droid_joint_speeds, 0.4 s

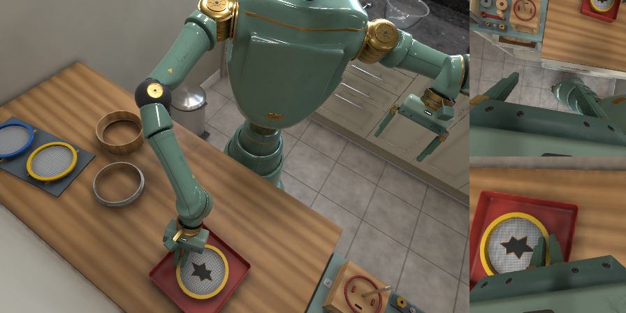R joints 83 29 -108 65 -138 57 52, 656 -258 33, 50 -12 -86, -21 -98 2, 9. L joints 68 76 -35 135 -122 114 -15, 368 289 321, 34 -21 -92, -55 -83 -1, 110. Torso joints 385. Base. Camera 849 -188 891, -55 6 -83, -7 99 12

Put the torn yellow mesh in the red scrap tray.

[-0.02, -0.02, 0.00, -0.04, 0.01, -0.01, -0.01, 1.00, 0.00, 0.00, 0.00, 0.00, 0.00, 0.00, 0.00, 0.00, 0.000, 0.000, 0.000, 0.000]
